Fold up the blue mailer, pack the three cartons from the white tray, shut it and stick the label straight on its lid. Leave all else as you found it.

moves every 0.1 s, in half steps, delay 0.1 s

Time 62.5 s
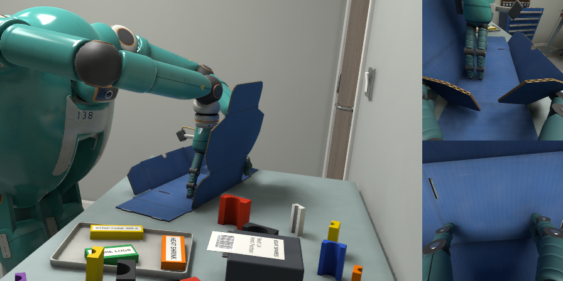C511 R504590561507600498544499590126t500424645i512574646m488574646e445517514 L507584593463542417409503542126t500595631i512398629m488404633e494537704

L502490496501502502500
L502490496501502502500
L502490496501502502500i500502502
L505492497
Ri500484505
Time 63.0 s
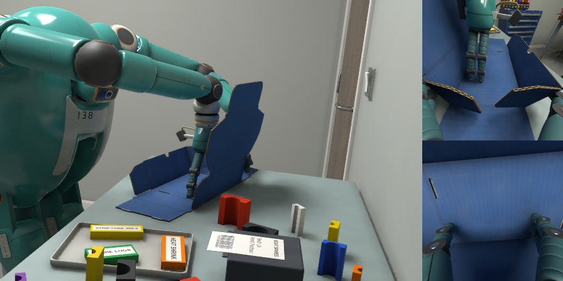C511 R504590561507600497544499590126t500425645i512574646m488574646e445517514 L507582593462542417409500542126t500595631i512397628m488404633e494536703

L505498497t500499501i500504503m500501501
L503498498
hold
hold
L502500499t500499501m500501500
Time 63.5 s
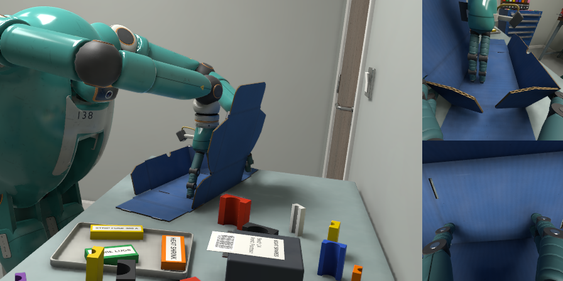C511 R504590561507600498544499590126t500424645i512574646m488574646e445517514 L508581593462542418409500542126t500594632i512399629m488405634e494536703

L503500498500500500500
Lm500501500
Rt500511504 L502500499t500498502i500503502m500501501
L503500501502502499500m500501501
Lt500497502m500502501
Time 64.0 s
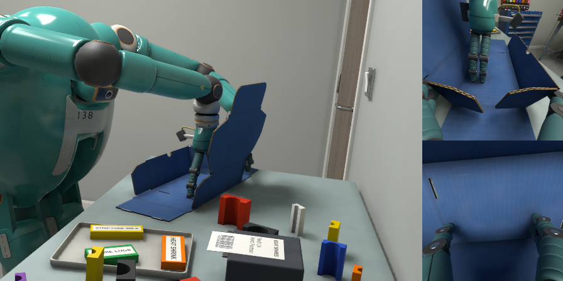C511 R504590561507600498544499590126t500424645i512574646m488574646e445517514 L508581593462542418409500542126t500594633i512400630m488406635e495536703

Lm500502501
L502500499500500500500t500497502i500503502m500502501
Lt500498501m500502501
Li500502501
Lt500498501i500502501m500503501
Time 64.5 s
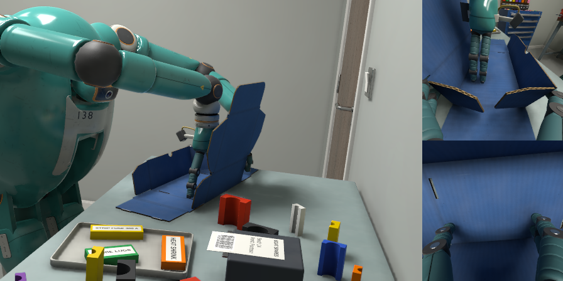C511 R504590561507600498544499590126t500424645i512574646m488574646e445517514 L508581593462542418409500542126t500592634i512401631m488408635e495536703

L504502499t500497503i500503502m500505503
Lt500496503m500506503
Lt500495503i500503502m500506503
Ri500484506 Lt500494504i500505503m500507504
Rt500512505 L503502501t500494503m500508504
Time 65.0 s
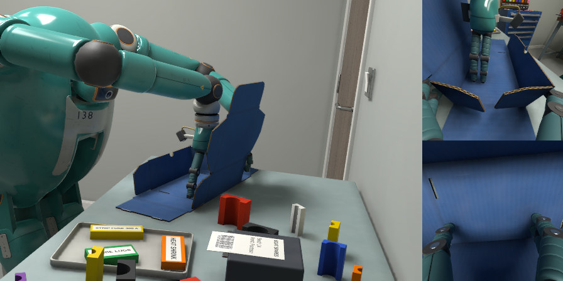C511 R504590561507600498544499590126t500425645i512574647m488574646e445517514 L509581593461542418409500542126t500589636i512404632m488411637e495536703

Lt500495503i500505503m500509504
L503502498t500494503i500505503m500510505
Rt500511504i500484505 L503502498t500495503m500510505
Lt500494503i500504502m500510505
Ri500484504 L503502501t500494503i500504502m500512505
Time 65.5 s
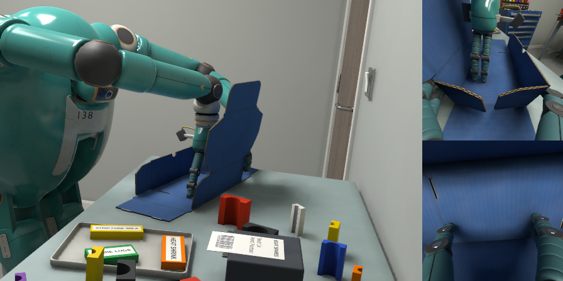C511 R504589561507600497544499590126t500425646i512574647m488574646e445517514 L509580593462542418409500542126t500584639i512409635m488415639e495536703

Lt500493503i500505502m500513506
Lt500493503i500504502m500514506
Rt500510503 Lt500494503i500510506
Lt500495503i500510506m500513506
Lt500494503i500510505m500514506
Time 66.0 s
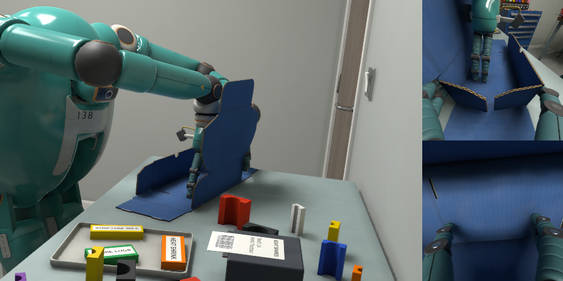C511 R504590562507600498544499590126t500424645i512574647m488574646e445517514 L510580593462542418409500542126t500579641i512417640m488420641e495535703

Ri500485504 Lt500492504i500508504m500515506
Lt500490504i500507503m500515506
Lt500484507i500511506m500520508
Ri500485505 Lt500480507i500516507m500525509
Rt500511504 Lt500476508i500520508m500529509
Lt500476508i500521508m500529509
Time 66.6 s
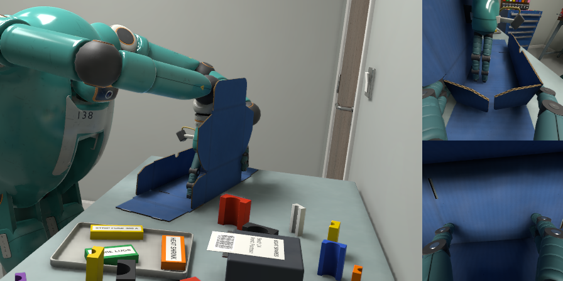C511 R504590562507600498544499590126t500424645i512574646m488574646e445517514 L510580594462542418409501542126t500578643i512422644m488423644e495535703

Lt500475508i500521507m500530508
L497512495t500473508i500522507
L497518495
Lt500471509i500524508m500531508
L497518495
Lt500469509i500526508m500532508
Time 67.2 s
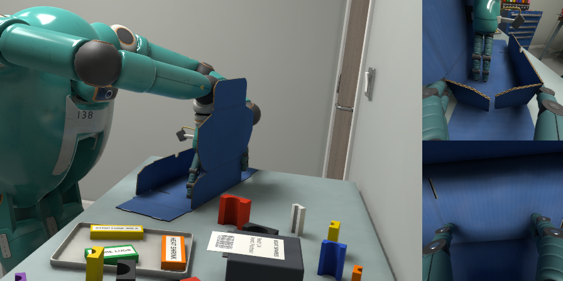C511 R504590562507600498544499590126t500424645i512574647m488574646e445517514 L510580594462542417409501542126t500580643i512424645m488425646e495535703

Lt500460509i500526507m500529507
R497520495t500512504
R491488489502508503500 Lt500458509i500527507m500530507
R481450486506512506500
R477418487511516505500i500493502
R473408489513518505500t500494498i500509497 L496518498
R469416490516520509500t500490497i500513496
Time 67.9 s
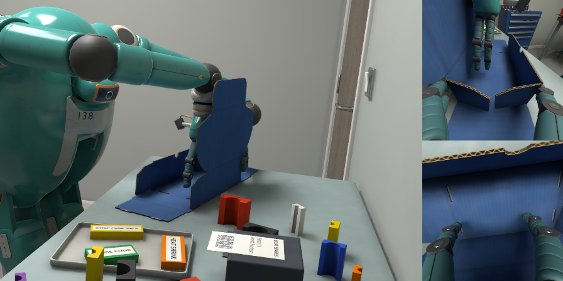C511 R500577559504600503552496585115t500435649i512561651m488574646e440511508 L510580594462542418409501542126t500579643i512424645m488424645e495536703

R468426485518522509500e469466465
R467454472519524511500t500495498
R465484459522524512500i500503499
R462502451523524513500
R463502448522526512500
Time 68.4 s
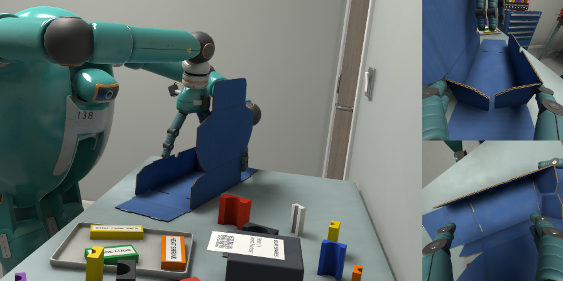C511 R491564554498598518568488572126t500426646i512573647m488574646e432507498 L510580594462542418409501543126t500579643i512423645m488424645e495536703

R463504448522526512500
R462504446522526512500
R462504446522526512500
R463504448522526512500
R467508450522526512500e438508469
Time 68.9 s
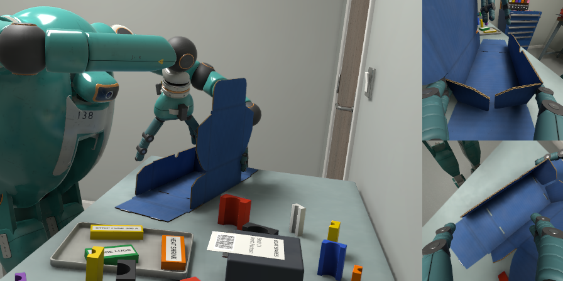C511 R479564539496591541586482548126t500425646i512574647m488574646e412512484 L510580594462542418409501543126t500579643i512423645m488424645e495536703

R471512450522526512500e442508474
R479516454522526512500e451514480
R488520460522526512500
R493522461522526512500
R495524460521526510500
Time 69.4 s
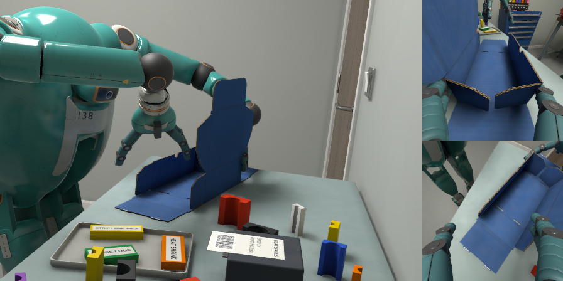C511 R473567528500580559596484522126t500425646i512574647m488574646e399516479 L510580594462542418410501543126t500579643i512423645m488424645e495536703

R500526464521524510500
R509528467523524509500
R529532471524526510500
R544536475522526512500
R547538490519524511500
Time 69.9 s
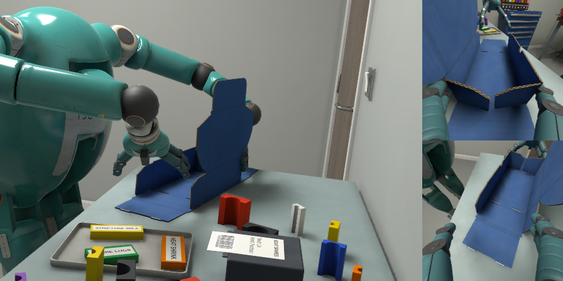C511 R476574519509567574600492496126t500425646i512574647m488574646e399525480 L510580594462542418409501543126t500579643i512423645m488424645e495536703

R542536505516520509500i500499500
R534532525513516505500
R520528540511514505500e504518507
R492518539505512504500
R470506530501510502500
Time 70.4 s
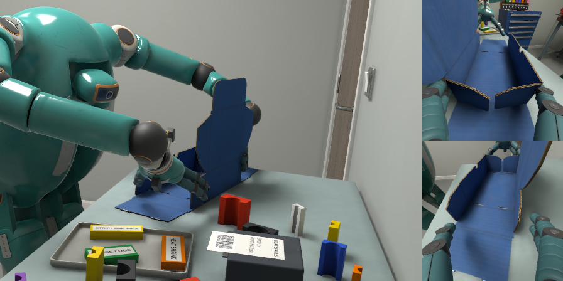C511 R485582525517557580598500479126t500425645i512573647m488574646e401531482 L510580594462542418410501543126t500579643i512423645m488424645e495536703

R462502526500510500500
R467504527500510500500
R482508524500518500500
R497510521500524500500t500504500i500499500m500495500
R506508513500518500500t500505502i500495502m500496502
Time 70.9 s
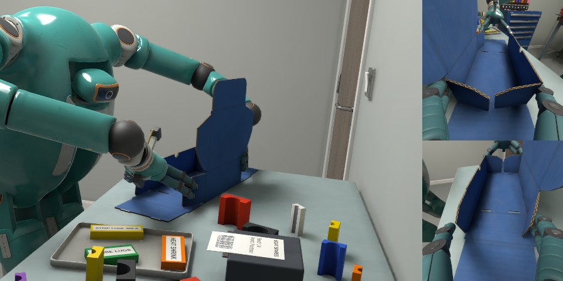C511 R478583531528558577594500466126t500425645i512576646m488574646e389529478 L510580594462542418410501543126t500579643i512423645m488424645e495536703

R511506502t500513504i500488504m500490503
R515504497501502502500t500522506i500480506m500483505
R516502499501502502500t500534505i500471506m500474505
R513502501500502500500i500475505m500478504
R513504501500502500500t500521499i500479502m500483501 Lt500460509i500529508
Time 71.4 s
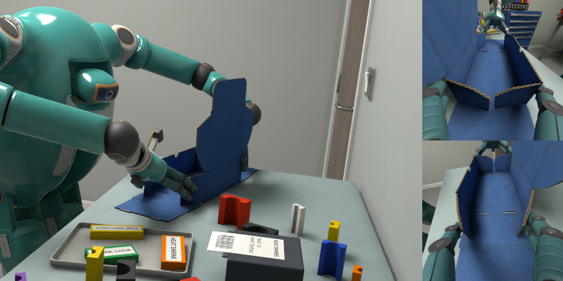C511 R481584532533558575591500460086t500451652i512557651m488552652e390530479 L510580594462542418410501543126t500579643i512423645m488424645e495536703

R511504502t500507498i500487500m500493499
R509502506t500498497i500494498m500500498
R507502507t500496497i500497497m500503497
R506502508t500496496i500499496m500503496
R507500510t500497497i500500497
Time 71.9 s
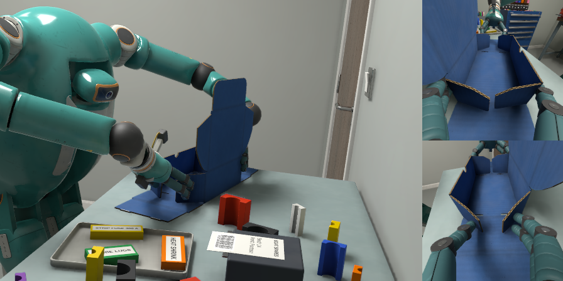C511 R483584533533558574591500459067t500460649i512545650m488543650e392531479 L510580594462542418410501543126t500579643i512423645m488424645e495536703

R508500512t500497497i500500497m500501497
R508500512t500502498i500495498m500496498
R507502510502498499500t500504499i500495499m500495499
R505502511i500494500m500495500
R505500511t500505500i500493500m500495500
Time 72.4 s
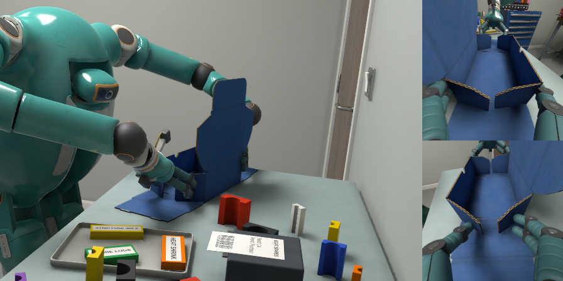C511 R484585536533557575591500459065t500460645i512543646m488540647e394532480 L510580594462542418410501543126t500579643i512423645m488424645e495536703

Rt500505500i500493500m500495500
R503500505t500503500i500495500m500498500
R503500505500498500500i500495500
Rt500501500i500496500m500501500
R503500508t500500499i500497500m500502500 Lt500464509i500526507m500529507
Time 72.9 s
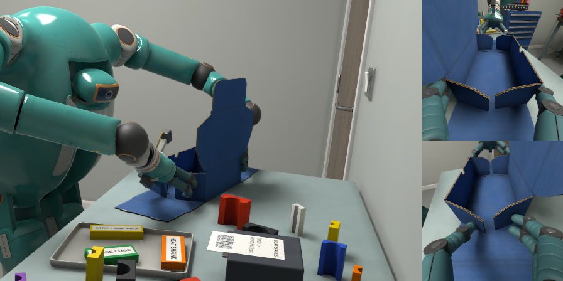C511 R485585536533557575591500459059t500462646i512541646m488536647e394532480 L510580594462542418410501543126t500579643i512423645m488424645e495536703

R507496517t500499500i500498500e510492501 Lt500471509i500520507m500523507
R513492530500500500500t500497500i500499500m500503500 Lt500476508i500517506m500519506
R516486538t500496500i500501500m500504500 Lt500477508i500513505m500516506
R517486539502500499500t500498500i500500501m500502500 Lt500479507i500512504m500514505
R517488539t500498500 Lt500481507i500511504m500513505
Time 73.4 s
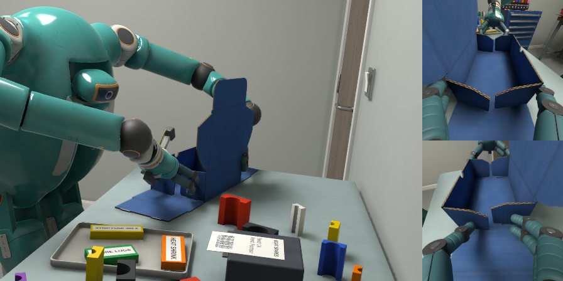C511 R487583541534558574591500459062t500460645i512539646m488540647e397530480 L510580594462542418409501542126t500580643i512423644m488423645e495536703

R520488540500502500500 Lt500483507i500510504m500513505
R522492543 Lt500484506
R523494545i500502500 Lt500485506m500512504
R515498529t500499501
R506500508t500502501i500499500m500497500 Lt500486505i500510504
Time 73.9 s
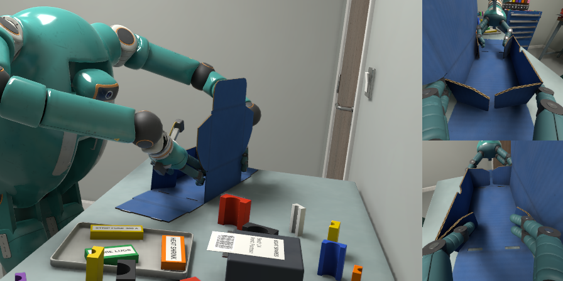C511 R492581552535557574591500458062t500460645i512538647m488540647e403530482 L510580594462542418409501542126t500580643i512422644m488422645e495536703

R496500486t500504500i500497500
R490498471t500507499i500494499m500495499
R485496464t500509498i500493499m500493499
R484498462t500508499i500493499m500493499e476490490 Lt500487505
R476496444498496497500i500497500m500494500e467486486
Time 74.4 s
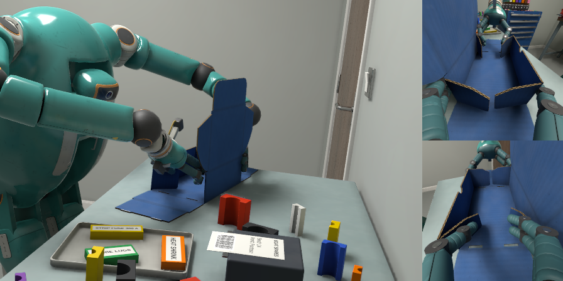C511 R489580547535557574591500458047t500468644i512531646m488534646e399529480 L510580593462542417409501542126t500580643i512421644m488423645e495536703

R468490427494490494500t500501500
R467490426491486489500i500502500m500499500
R472492437488480486500t500498501m500500501
R482496455487478487500t500497501i500502501m500501501
R489498469486478486500t500499501i500500501
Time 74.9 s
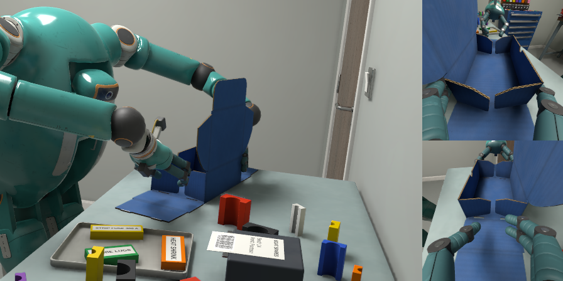C511 R482578531532560574594491467042t500470644i512530646m488530646e391526478 L510580593462542417409501542126t500580643i512422644m488423645e495536703

R493500478484476484500t500503500i500497500m500498500
R493500478483474482500t500502500i500497500m500497500
R493500478483474482500t500503500
R491500480483474482500i500497500m500497500
R491498480483474482500t500503500e502486499
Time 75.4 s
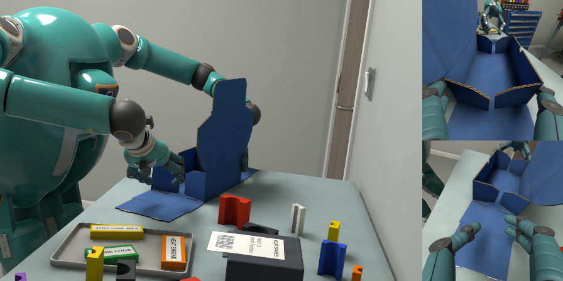C511 R479577524525566571596473492040t500471645i512528647m488529647e391525478 L510580593462542417409501542126t500580643i512422644m488423645e495536703

R493498478483474482500i500497500m500497500
R492500477483474482500t500503500
R491502480483476482500i500497500m500497500
R493500483486480486500t500502500
R497502488488484489500t500501500
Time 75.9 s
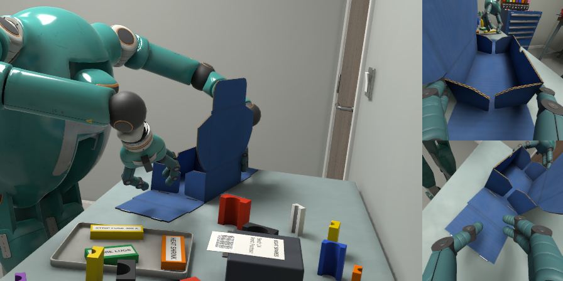C511 R476577518520574564588457522032t500475645i512524646m488525647e390523477 L510580593462542417409501542126t500580643i512422644m488423645e495536703

R498502489491486489500t500503499i500498499m500498499
R496502491491484489500t500500501i500499500m500499500
R495504489488480489500t500503499i500497499m500497499
R495506489486478486500t500499500i500501500m500501500
R495508489484476484500t500499500i500501500m500500501
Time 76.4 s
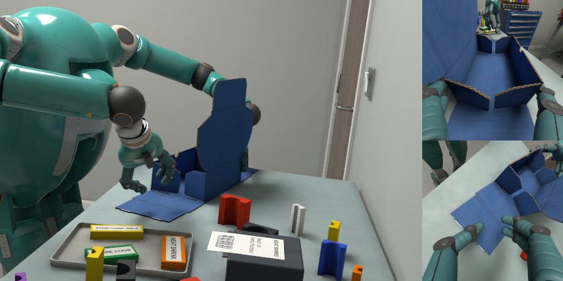C511 R475578515518578560579452538029t500477645i512522646m488523646e390522477 L510580593462542417409501542126t500580643i512422644m488423645e495536703

R495508489483476482500t500499501m500501501
R496508491483476482500t500503500i500498500m500498500
R496510491483474482500t500500501i500501501m500499500
R497512492483474482500i500500501
R497512492483474482500t500499500
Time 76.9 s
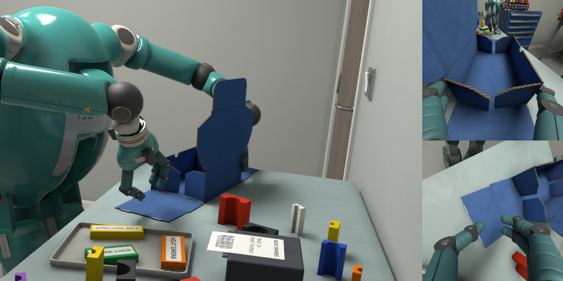C511 R473580512518584551557449564028t500478646i512523646m488522647e388522477 L510580593462542417409501542126t500580643i512422644m488423645e495536703

R496510491483474482500i500499500e492492498
R496510491484476484500e491490497
R498506494491486489500
hold
hold
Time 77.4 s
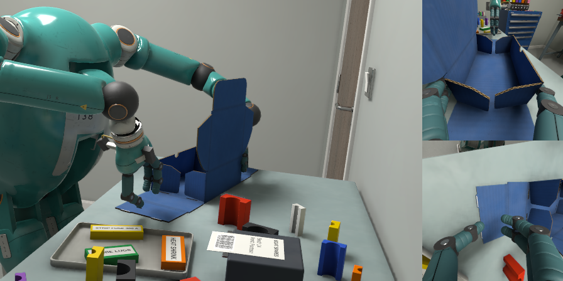C511 R472582510520587544537451579028t500477645i512522647m488522647e387521476 L510580593462542417409500542126t500580643i512422644m488423645e495536703

hold
R499516498 Lt500486506i500513505m500513505
R498530497 Lt500479507i500518506m500518506
R500534500 Lt500478508m500519507
R503526508 Li500518506
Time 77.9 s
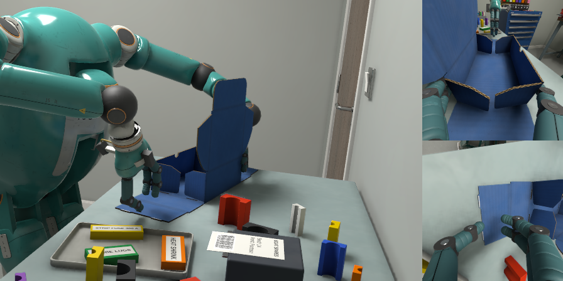C511 R472585510521587544537451579028t500477645i512522647m488522647e386522476 L510580593462542418409501542126t500580643i512422644m488423645e495536703

R508514516 Lm500519506
R509508520
R508502519t500497501
R508496519
R507490517t500499501
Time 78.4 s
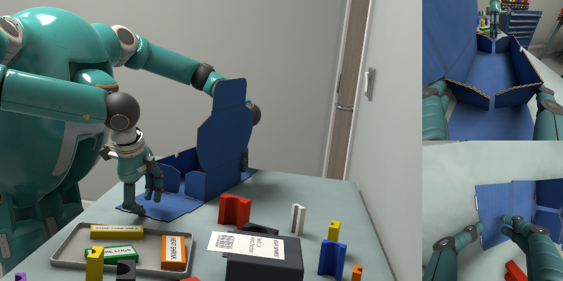C511 R473587512521588543537452579030t500476645i512522647m488522647e388524477 L510580593462542418409500542126t500580643i512423644m488423645e495536703

R506482516t500501501
R506470516t500505500
R507460517t500508499
R511456527t500511498
R516456538t500513498
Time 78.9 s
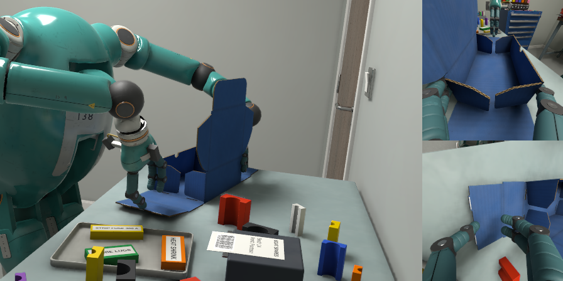C511 R474580515520588543537453580037t500468647i512522647m488522647e389521477 L510580593462542418409500542126t500580643i512423644m488423645e495536703

R521462549t500515497
R523470552t500517497
R517472544504498499500t500518496e522490504
R508480523t500515497
R492498481t500504499
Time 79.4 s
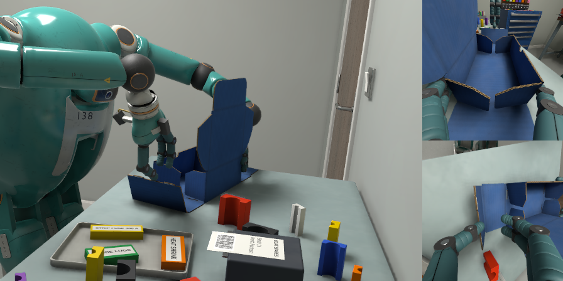C511 R478570523520588542537453580025t500481645i512522647m488522647e394517478 L510580594462542418409500542126t500580643i512423644m488423645e495536703

R477520448t500495501
R473538439t500492502
R477544443t500493502
R482550459t500496501
R488554472t500498500
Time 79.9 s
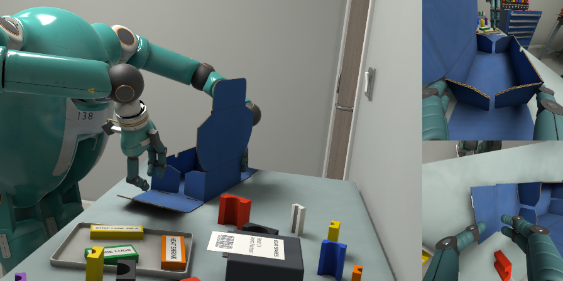C511 R473577511520588544537452579027t500479646i512522647m488522647e386520476 L510580594462542418409500542126t500580643i512423644m488423645e495536703

R497552488
R503542501
R507526514
R511512524e514502503
R513504527
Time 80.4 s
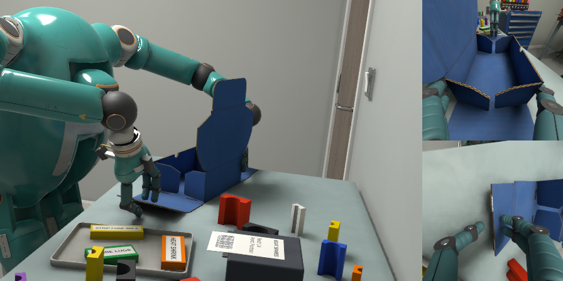C511 R472587511520588544537452579028t500478645i512522647m488522647e388524477 L510580594462542418409500542126t500580643i512423644m488423645e495536703

R513500527t500502501i500497500m500497500
R511488524t500503499i500496499m500496499
R509476518497500502500t500509497i500492498m500492498
R509470513492500503500t500514495i500489497m500489497
R508474516491500504500i500491497m500491497
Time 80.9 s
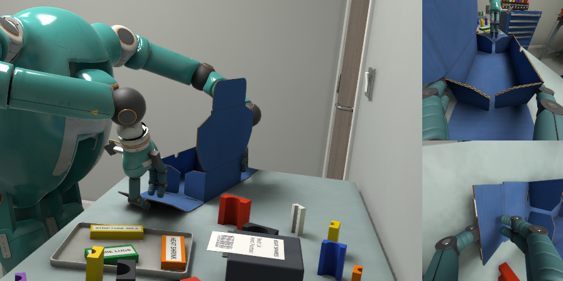C511 R475584517520589542537454580017t500483644i512517646m488517646e391522477 L510580594462542418409500542126t500580643i512423644m488423645e495536703

R508480519487500506500t500509497i500493498m500493498
R509484520484500508500t500503499i500498499m500498499
R512488521481500511500t500503499i500498500m500498500
R511490524478500510500t500504498i500498499m500498499
R513494527475500512500t500508497i500494498m500494498
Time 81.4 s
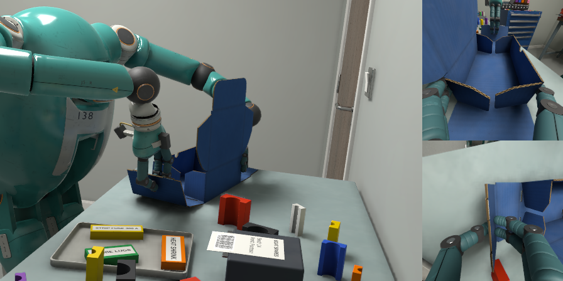C511 R477579521514594530540466585002t500491641i512510643m488510643e398519479 L510580594462542418409500542126t500580643i512423644m488423645e495536703

R513498527475500512500m500494498
R509500518482500509500t500507498
Rt500507498i500495499
Ri500494498m500494498
Rt500508497i500493498m500493498
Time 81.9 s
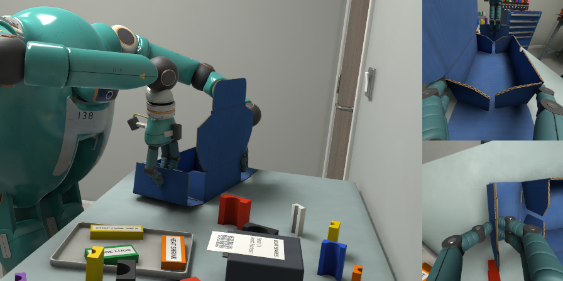C511 R479578526506599514542485589000t500493641i512508644m488509644e409517483 L510580594462542418409500542126t500580643i512423644m488423645e495536703

R502500503
R508490516494500502500t500509497m500492498
R515480529487500506500t500509496i500492497m500492497
R518472534481498511500t500510496
R517470532475498512500i500491497m500491496e567468539
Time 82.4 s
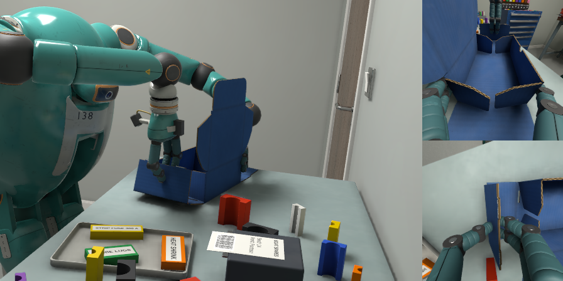C511 R481575529504600507542492590000t500493642i512508645m488508645e417514487 L510580594462542418409500542126t500580643i512423644m488423645e495536703

R516470535475500512500e567466546
R518472538476500511500i500491496
R521472542478500510500
R523476545482500509500
R522480548486500507500
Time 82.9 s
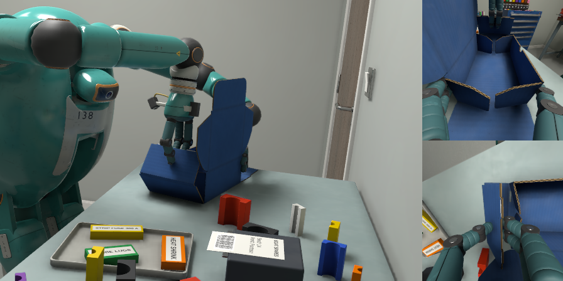C511 R485568537494599486542515590000t500493642i512508645m488508645e431508497 L510580594462542418409500542126t500580643i512423644m488423645e495536703

R522484548487500506500
R523486549489500505500e543476558
R522490548493500504500e537468555
R515494529497500502500e521478534
R507496510t500508497i500492497m500492497
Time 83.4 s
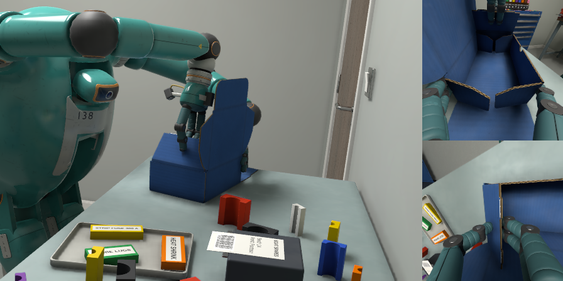C511 R491563551488596475541528587000t500493642i512508645m488508645e444501514 L510580594462542418409500542126t500580643i512423644m488423645e495536703

R499496496t500503499i500497499m500497499
R497496488505500497500t500499500i500501500m500501500
R496496486t500498500i500502500m500502500
R494494484506500498500t500497500i500503500m500503500
R492492481512500497500t500496500i500504500m500504500
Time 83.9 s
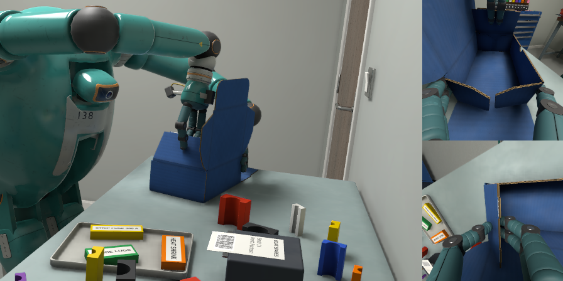C511 R490562549490597476541526587002t500491643i512510646m488510646e442501511 L510580594462542418409500543126t500580643i512423644m488424645e495536703

R489488476519500492500t500492501i500508500m500508500
R488484472524500489500t500491502i500507500
R488480472527500487500t500492502i500506501m500506501
R488482472532500486500t500494502
R487484470532500486500t500497501
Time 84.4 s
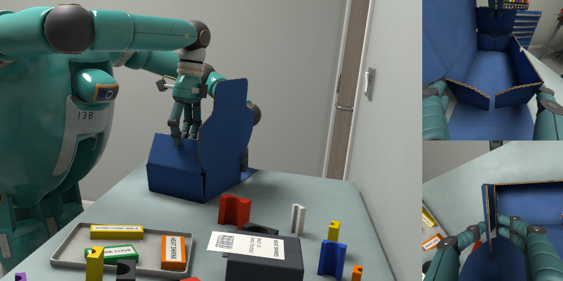C511 R487558543499600496542504590021t500480645i512518646m488518646e428502496 L510580594462542418409500543126t500580643i512423644m488424645e495536703

R479494451532500486500t500499500i500501500m500501500
R471504435533500485500
R467512426533500485500t500501500e392522440 Li500518507m500517506
R467512426533500485500e394518453
R468514427533500485500e399520464
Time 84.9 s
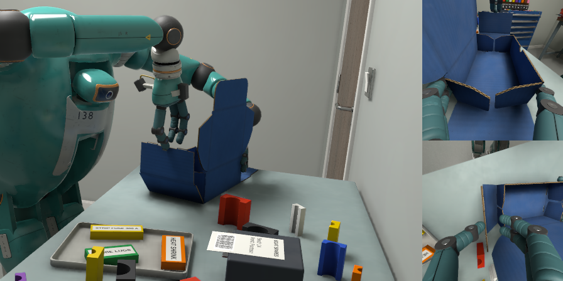C511 R481558528513596526540471587024t500479646i512520647m488520646e403508480 L510580594462542418409500542126t500580643i512423644m488423645e495536703

R468516427533500485500e406520474
R467534426534500487500
R470550426533500485500
R476570439533500485500
R484582458530500484500
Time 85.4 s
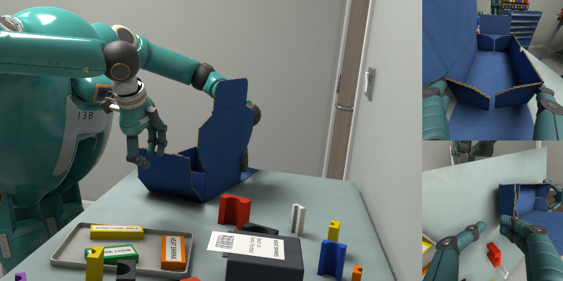C511 R472566510525580554534441573024t500479646i512520647m488520646e381516476 L510580594462542418409501542126t500580643i512422645m488423645e495536703

R494584484525500488500
R504576507522500490500e502556506
R516554528518498491500
R522530543513500494500t500498500i500502500m500502500
R522502550509500496500
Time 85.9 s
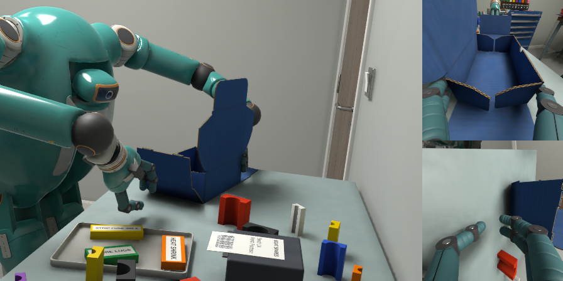C511 R472583509532565569527424559024t500479646i512520647m488520646e380528477 L510580594462542418409501542126t500580643i512422645m488423645e495536703

R517486551508500497500
R513476549507500496500
R512470547505500497500 Lt500484506i500514505m500513504
R515470543506500498500e512492499 Lt500495503i500505502m500504502
R519470543506500498500e516492499 L496514498t500501500i500499500m500499500
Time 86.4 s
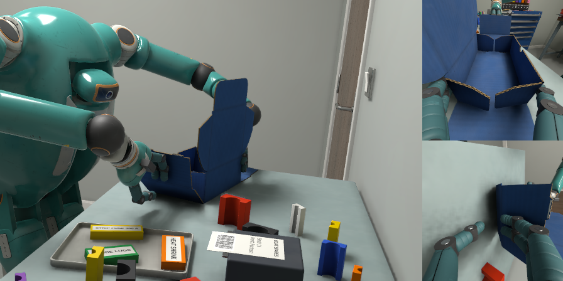C511 R477579524535558573524419553027t500477646i512521647m488521647e383531478 L510580594462542418409501542126t500581643i512422645m488423645e495536703

R519470543e520492501 L494514499t500502499i500498499m500498499
R520472544500500500500e523490502 Lt500502498i500497498m500497498
R520474544492500503500 L497502499t500503497i500497497m500497497
R518484545486500507500 Lt500509493i500491493m500489492
R517488539476500511500 L498500501t500508493i500492493
